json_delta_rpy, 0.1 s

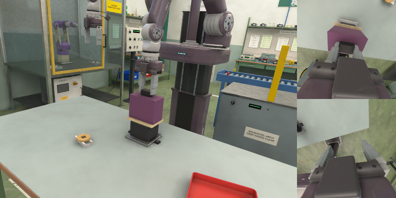R 325 -384 369, 0 -1 -100, 0 -100 1, 94. L 393 69 216, 1 0 -100, 9 -100 0, 46. Base. Camera 1004 557 438, -75 -59 -31, -63 77 7

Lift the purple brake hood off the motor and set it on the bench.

{"right": {"position": {"x": -0.4, "y": 0.1, "z": 0.2}}, "left": {"position": {"x": -0.3, "y": 0.1, "z": 12.2}, "grip": 0.36}}
